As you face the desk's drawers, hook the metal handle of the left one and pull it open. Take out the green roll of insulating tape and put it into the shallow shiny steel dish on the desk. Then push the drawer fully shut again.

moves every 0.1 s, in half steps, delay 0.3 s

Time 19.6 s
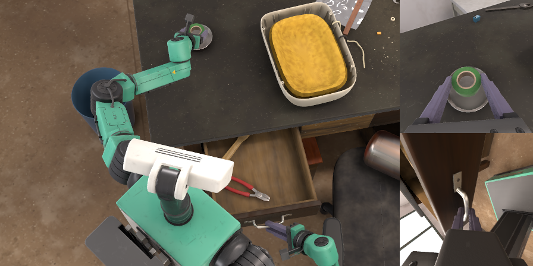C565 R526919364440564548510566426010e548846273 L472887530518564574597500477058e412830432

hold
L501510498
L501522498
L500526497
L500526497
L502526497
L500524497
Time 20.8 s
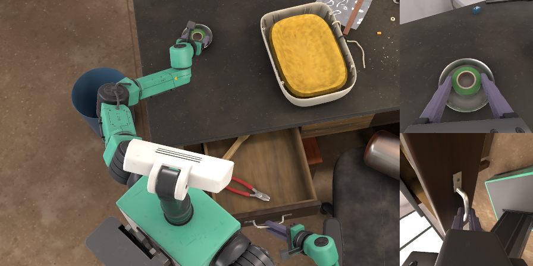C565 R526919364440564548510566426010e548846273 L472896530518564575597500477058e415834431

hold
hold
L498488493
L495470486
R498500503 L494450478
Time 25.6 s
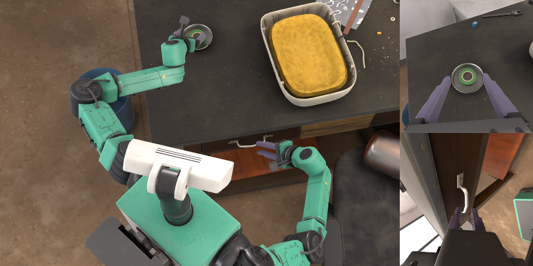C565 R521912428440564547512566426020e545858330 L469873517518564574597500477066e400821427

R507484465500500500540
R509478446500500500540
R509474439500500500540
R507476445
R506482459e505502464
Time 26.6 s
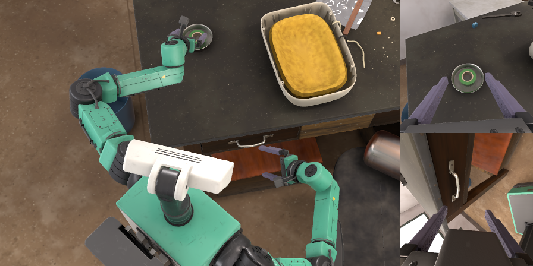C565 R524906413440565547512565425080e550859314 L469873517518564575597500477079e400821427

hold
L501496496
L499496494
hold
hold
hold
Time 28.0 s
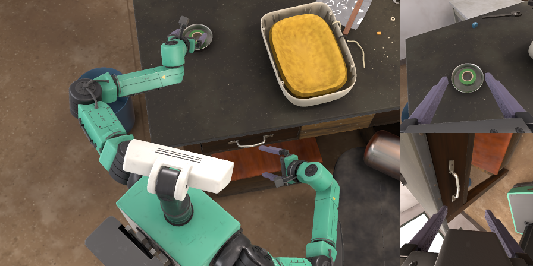C565 R524906414440565547512565425080e550859314 L469872517518564575597500477079e400821427

done
